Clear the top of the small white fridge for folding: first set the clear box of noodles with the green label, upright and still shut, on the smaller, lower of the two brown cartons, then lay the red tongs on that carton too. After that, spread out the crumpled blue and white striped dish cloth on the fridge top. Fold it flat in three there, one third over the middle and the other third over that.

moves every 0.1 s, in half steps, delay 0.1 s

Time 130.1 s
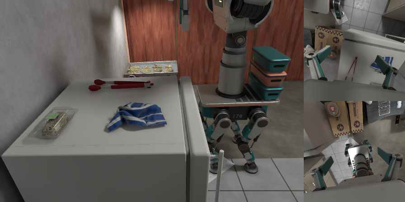C530 R523527581500600500506500600144e547470661 L527545467500600500494500400144e606472438

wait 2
L498500496
L497498490502502502500
L494496481501504506500
L490494475501506508500
L489492467501508510500
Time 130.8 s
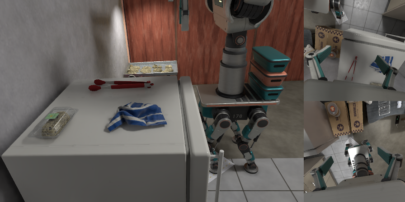C530 R523527581500600500506500600144e547470661 L526545465499600501493501400144e607473437

L486492459501512512500e522530478
L484492450503514514500e524536474
L481494442503516516500
L479494438501516516500
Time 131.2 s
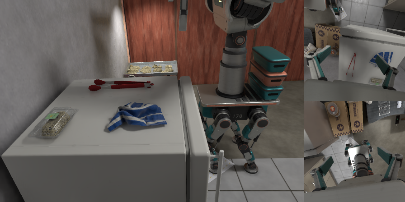C530 R523527581500600500506500600144e547470661 L524543459492600502487501401144e610478433

L478498434500518518500
L476502430498520518500
L472506427498524520500
L471510425496526520500
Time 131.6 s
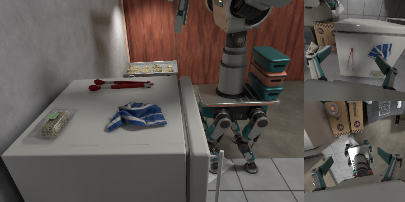C530 R523527581500600500506500600144e547470662 L521543448482598505477501403144e614488427

L466514427494528520500
L460518430492530519500e495586465
L456522434490534519500e483592466
L449526439488536519500e475596468
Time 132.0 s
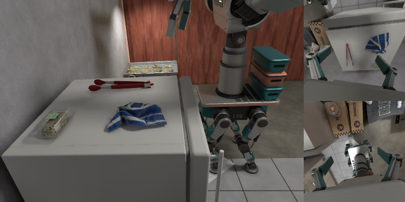C530 R523527581500600500506500600144e547470662 L516545436472596506462495408144e615501421

L443530447486538519500e466592473
L434530454484540519500e454588478
L427528463480542516500e437578484
L418524473477544514500e429570490
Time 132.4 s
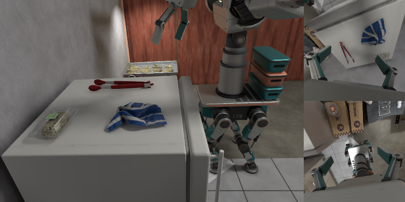C530 R523527581500600500506500600144e547470662 L507549426463593508444484419144e610516416

L411518482473546514500e420562493
L407508490469548513500e416552501
L402498497465548515500e411540506
L407500504459552508500e409528510
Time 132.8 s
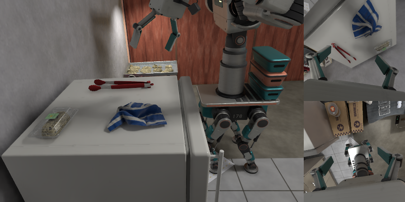C530 R523527581500600500506500600144e547470662 L492553422458590506426469440144e597528414

L423514509454562498500e414516514
L441526511447570487500e420504517
L453530510441574481500e424490519
L459524506440576477500e434484520
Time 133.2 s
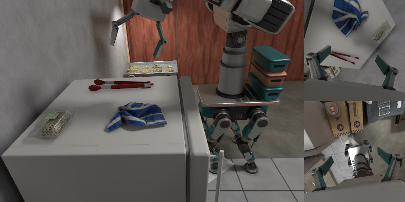C530 R523527581500600500506500600144e548470661 L479554423458591498412459477144e582531417

L455512504442568477500e432476524
L444502497450548477500e421468533
L430490494457528482500e410460542
L422480491461512484500e409452550
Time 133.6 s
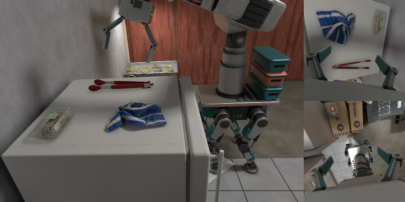C530 R523527581500600500506500600144e547470661 L471557424467593483408471525144e570528421

L425466487463502489500e413448554
L433452484463498493500e423442555
L441438481462496497500e435438554
L452430478462494497500e447438554
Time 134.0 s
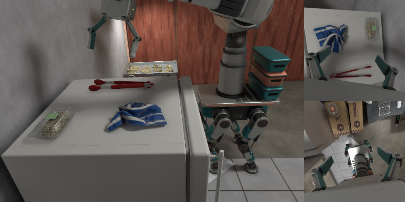C530 R523527581500600500506500600144e547470661 L459553422473590465407486535144e555519429

L460424476464494499500e458444548
L470420477466492501500e468446547
L476420478470494501500e472452542
L482424480472494501500e477456538
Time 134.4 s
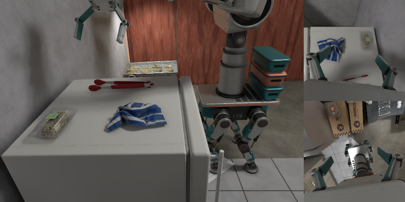C530 R523527581500600500506500600144e547470661 L452541418477581446406495534144e547510438

L487432483476494502500e483460533
L493442485480494502500
L497454488486496501500
L497470492490498501500
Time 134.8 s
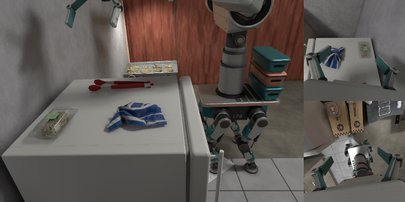C530 R523527581500600500506500600144e547470661 L449530415478573436405499531144e544503444

L498484496
hold
hold
hold
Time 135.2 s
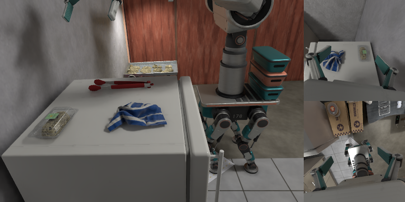C530 R523527581500600500506500600144e547470661 L449525414479569431405500530144e543501445

hold
R500502500 L498504500
R498512500e490516501 L498516500e492520499
R496528500500500498500e478536504 L496532502500500498500e485548493
R494548501e465556505 L494554499500500496500e479576486
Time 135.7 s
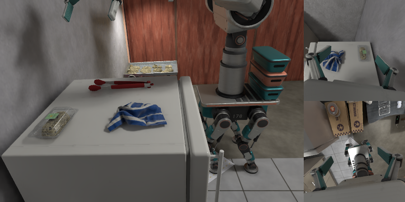C530 R523527581500600500506500600144e547471662 L449525414478569431405500530144e543502445

R492562501500500496500e459568508 L492570499e476592482
R494568499e457572508 L494574497e478594478
R496562500500500498500e457570506 L496568500500498498500e480590480
R498558500500500498500e459566506 L498562500e480584480
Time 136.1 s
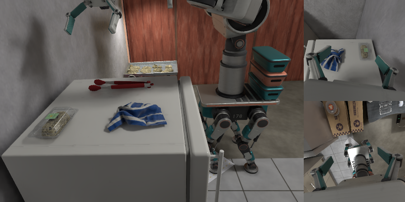C530 R522537581502600500506500600144e541481663 L448536414480570431405502530144e540516442

R498556500e459566506 L496558502e480580482
R498560500500500498500e457568506 L498560500498500498500e482584480
R500554500e459564506 L498556500e482578480
R500552500e459564504 L500554498e484576480
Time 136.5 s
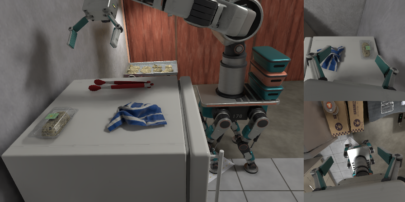C530 R522547581503600500506500600144e534492664 L447547415481570431404502530144e536530439

R502552500e459564504 L500552498e484574480
R496560500500500496500e451572504 L502550498e484576480
R486580501499500490500e441588505 L502550500e485574483
R478584502499500486500e437592504 L504540498500498502500e487566483
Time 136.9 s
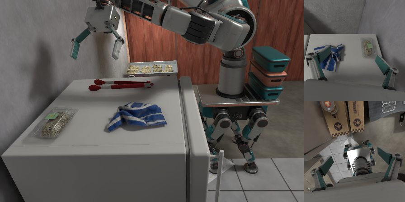C530 R521556581503600500506500600144e527503664 L447556414481570431405503530144e534542435

R472594501500500482500e433602504 L504534500e489558485
R474586502500500482500e438598502 L506524499500498504500e491552485
R480570500499500486500e450580502 L506512499e493540489
R490538501 L506498499500500504500
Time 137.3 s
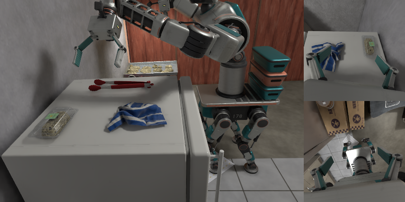C530 R518571581512599499506500600144e516519665 L448562414480570431404502530144e532553432

hold
L506492501
hold
hold
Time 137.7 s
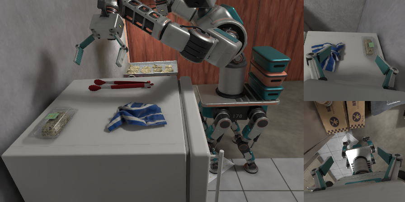C530 R517575581515599499506500600144e513524665 L449560414478569431404499530144e532555431

hold
hold
L500504502502500498500
L490518503502498496500
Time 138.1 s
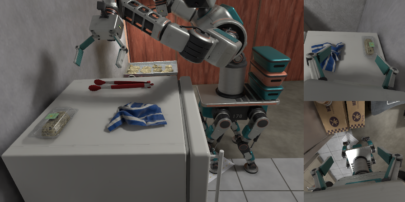C530 R516575581515599499506500600144e513525665 L449561414478569431404500529144e532555431

L477534506505496494500e483494513
L465550511507494491500e472492522
L455566512509492489500e461488531
L445582513509490487500e452490540
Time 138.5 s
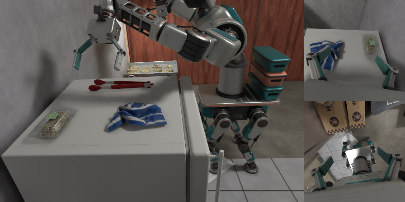C530 R516576581515599499506500600144e513525665 L446566415482571432404502528144e530555433

L437588508507488489500e448488548
L436588502505488490500e441486555
L432580492501486494500e442488561
L432566480496486500500e442486565
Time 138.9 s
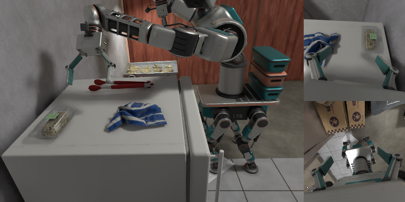C530 R516576581515599499506500600144e513525665 L436579417492575435403508521144e521553441

L433546468490488505500e446488565
L437522458485490511500e450486564
L440500454481494512500e458490561
L446482455481496514500e465490555
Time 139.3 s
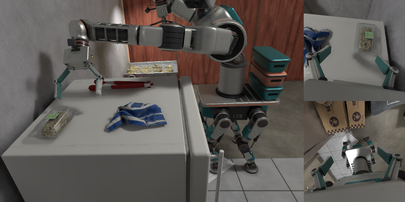C530 R516576581515599499506500600144e512525665 L425589412498573431401509513144e511551453

L453470460481498514500e474492548
L463468467483500515500e479494532
L474472476485500511500e488494523
L485482487
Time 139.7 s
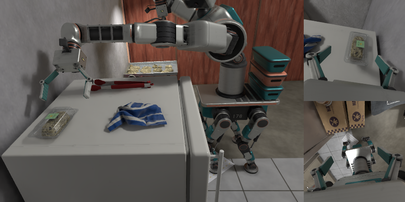C530 R516576581515599499506500600144e513525665 L417585405494565424400503509144e505549462

hold
hold
L498500498
hold
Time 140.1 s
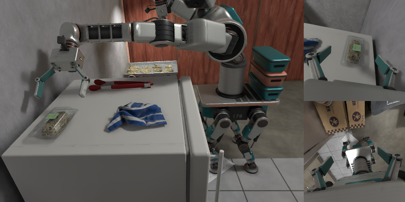C530 R516576581516599499506500600144e512525665 L416583404493562422400500510144e504549463

hold
R500504522 L497514486500500500494
R500506548 L497528470500500500485
R499510584 L494544451
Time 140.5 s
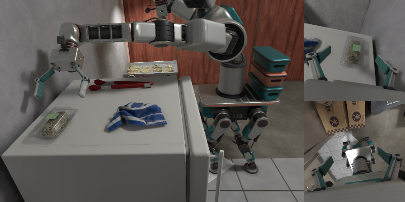C530 R516576582515599499506500600144e513525666 L415583403492562422400500510144e504549464

R498512608 L493550445500498500500
R499514624e522542616 L494548453
R498516630 L495540467500500502495e482538517
R500516631 L496538478e490528505
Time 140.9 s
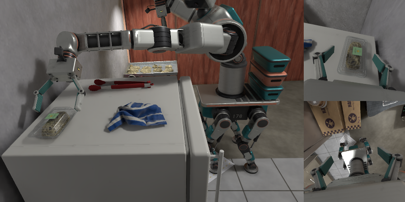C530 R516578598515599498506501600144e515529681 L415590395494562422400500508129e500556467

R500514631 L497532486498500502482e495520506
R502514631 L501524492e498514502
R498518630 L496516498500500500487e500508502
R496518630 Le500504500
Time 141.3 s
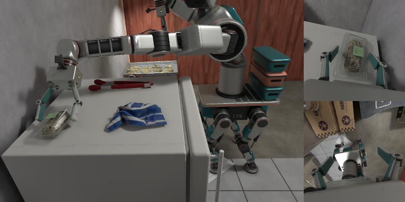C530 R516580617515599498506501600144e524534701 L414595392493562422400500508106e499560468

R500514631 L498502500
R499514628e578538589
R499514624e579540577 L500500500
R498512608e571534561 L504484502
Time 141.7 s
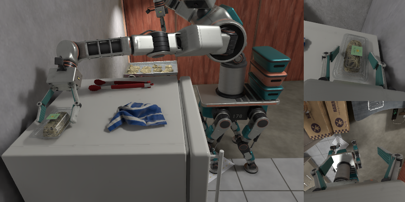C530 R516583641515599498506501600144e537539718 L414596392493562422400500508101e499561468

R500510586 L509466507
R501504552 L515444509
R500502526 L519434512
L517438512
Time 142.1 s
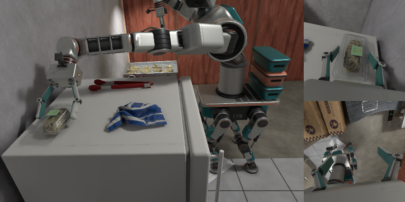C530 R516585657515599498506501600144e548544727 L415592393493562422400500509101e501557466

L515446509
L511460507
hold
R500500500
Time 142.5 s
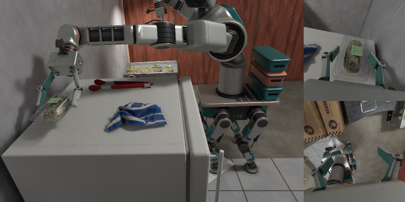C530 R515585658516599499506500600144e548544727 L418582395493562422400499509101e505550462

hold
hold
hold
hold
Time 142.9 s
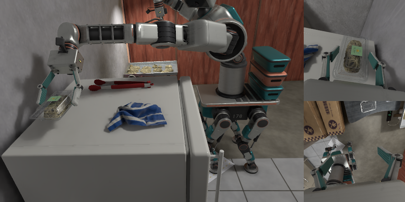C530 R515585658516599499506500600144e548544727 L418582395493562422400500508101e505550461

hold
hold
L500500502
hold
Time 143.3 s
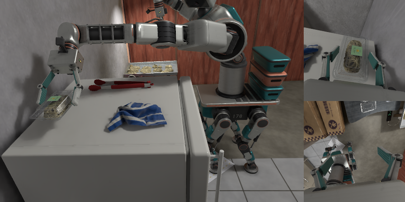C530 R515585658516599499506500600144e548544727 L418582395493562422400500508101e505550461

hold
hold
hold
L500494524500508500500e521490468
L497486552498518500500e539482445
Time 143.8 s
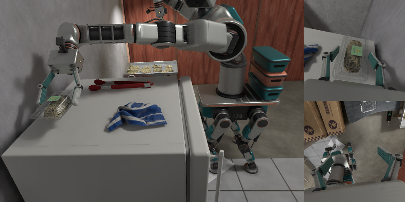C530 R515585658516599499506500600144e548544727 L418582395493562422400500509101e505550462

L496474588498528500500
L496464614500536500500e554478439
L496458630500540500500
L496460636500542500500
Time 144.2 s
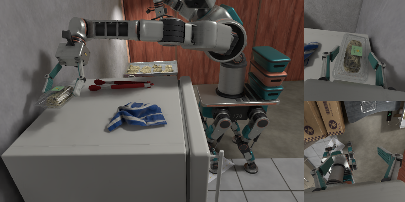C530 R515585658515599499506500600144e548545727 L417579407483561423402500522101e513546452

L494462636500544500500e527492472
L496460638502544498500e518498481
L496460638502542498500e509506489
L498464638500540498500e498504500
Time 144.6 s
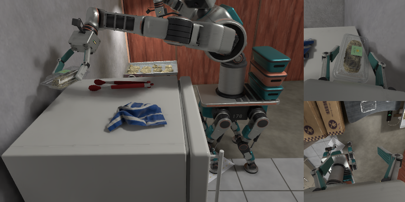C530 R515585658516599499506500600144e548545727 L416571432462561431412500548101e518545446

L500474641500538500500e495496506
L502480641500536500500
L506488641502536500500
L511496642500538500500
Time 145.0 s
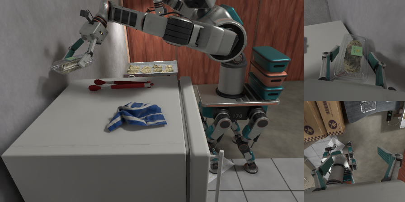C530 R515585658516599499506500600144e548545727 L416567455448561440425500566101e518544446

L513514642500538498500
L518524638500536498500
L524534635500526498500e482492524
L529544629e475488536
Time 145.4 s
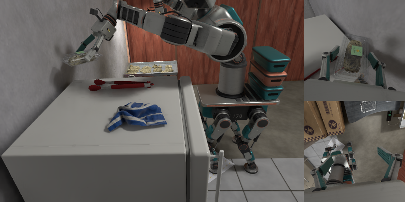C530 R515585658516599499506500600144e548545727 L419569478437561452440500580101e517544448

L533554625502508500500e467484549
L533564621
L538570616
L538576612500502498500
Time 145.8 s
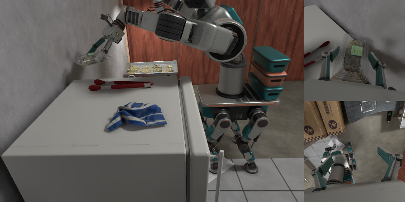C530 R515585658515599499506500600144e548544727 L424578499434561456444500583101e512542455

L538580610
L539580608500502498500
L541578608500502500500
L540578610500504500500
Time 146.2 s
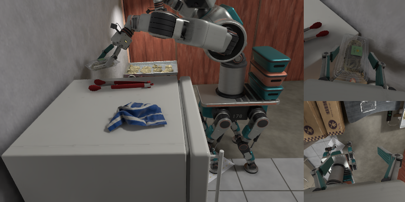C530 R515585658516599499506500600144e548544727 L429589515434561456445500583101e505541466

L540580610
L540580610
L541578608
L541578608502502500500
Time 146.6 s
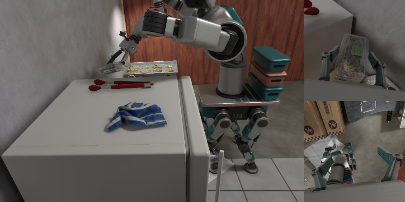C530 R515585658516599499506500600144e548544727 L437604536433561457446500584101e499542482

L541580608500504500500
L541580608
L539582606500504500500
L539586604
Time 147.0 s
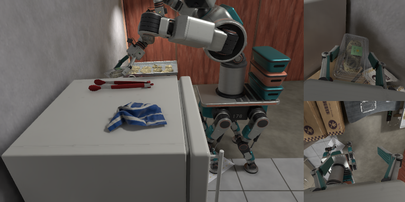C530 R515585658516599499506500600144e548544727 L443617554433561458447500585101e494546501

L537592600502506498500
L535596598502508498500
L534600593502516500500e494592572
L532604591500524500500e494618550
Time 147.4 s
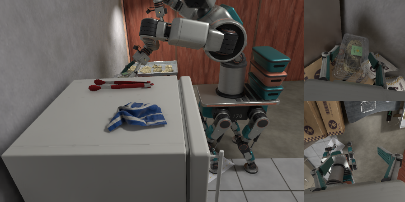C530 R515585658515599499506500600144e548544727 L449633570432561460449500586101e492554519

L531610585500530500500e496644526
L527610581500532500500e503658512
L527614577502532500500e513654507
L524618570502532500500
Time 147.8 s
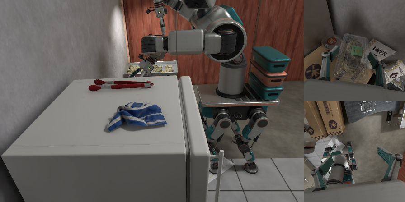C530 R515585658515599499506500600144e548545727 L454651585427561471463501593101e492575526

L522622564502532500500
L521624562500534502500
L521626558500536502500
L519628556500538500500
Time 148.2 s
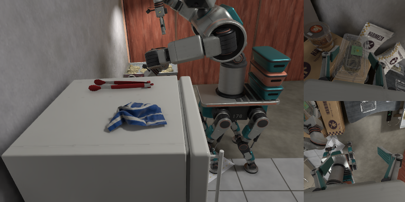C530 R515585658515599499506500600144e548544727 L458671596423561484480501598101e496595529

L519628556502540500500
L517628556502540500500e536586501
L519628556502540500500e543594496
L517624552500540498500e547598488
